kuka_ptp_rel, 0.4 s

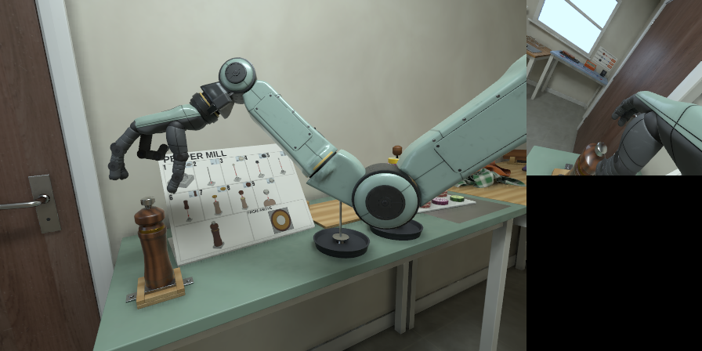R joints -2 43 93 23 -84 -16, 808 131 241, 28 19 -94, 84 42 34, 83, tips 19 6 149, 30 111 150, 8 105 150, -13 48 80. Torso joints 589. Base. Camera 404 488 325, 40 -90 -19, -92 -39 -6

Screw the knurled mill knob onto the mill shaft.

PTP_REL {A1 1.65, A2 6.16, A3 -10.09, A4 8.16, A5 -6.30, A6 -13.21}
GRIP(52.2)
SET_thumb({thumb_x -0.2, thumb_y 11.3, thumb_z 0.0})
SET_index({index_x -0.1, index_y -14.3, index_z -0.3})
SET_middle({middle_x 0.0, middle_y -13.8, middle_z 0.1})
